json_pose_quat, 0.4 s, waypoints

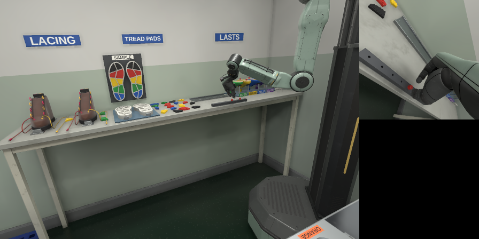R 437 -139 878, -27 -26 -93, 61 -79 5, 9, tips 20 36 149, 21 76 150, 8 52 90, -13 48 79. Base. Camera 292 1085 1111, 38 -87 -31, -92 -38 -7
{"arm": {"position": [0.437, -0.139, 0.878], "rotation": [0.085, 0.931, 0.309, -0.173], "gripper": 0.009, "thumb": [0.020, 0.036, 0.149], "index": [0.021, 0.076, 0.150], "middle": [0.008, 0.052, 0.090], "ring": [-0.013, 0.048, 0.079]}, "base": [0.000, 0.000, 0.000]}

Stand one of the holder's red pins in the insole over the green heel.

{"arm": {"position": [0.437, -0.139, 0.862], "thumb": [0.020, 0.037, 0.149], "index": [0.021, 0.076, 0.149]}}
